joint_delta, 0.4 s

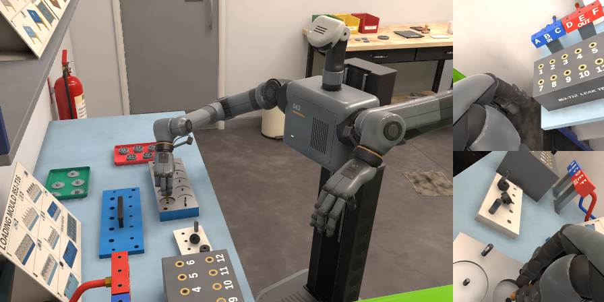R joints 13 62 -15 115 81 -62 -27, 537 -248 81, 7 5 -100, 53 84 8, 0, tips 17 40 124, 24 54 124, 6 57 125, -14 43 56. L joints 62 142 -51 138 112 -49 28, 424 404 330, -1 0 -100, -100 -7 1, 96, tips 17 13 122, 29 -106 123, 6 -107 125, -18 -107 121. Torso joints 642. Base. Camera 1100 965 928, -49 -74 -46, -83 55 1

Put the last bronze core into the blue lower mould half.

R500499497499498500500500t500510497i500496499m500492496r500500500 L500500500500500500500500 B500500500
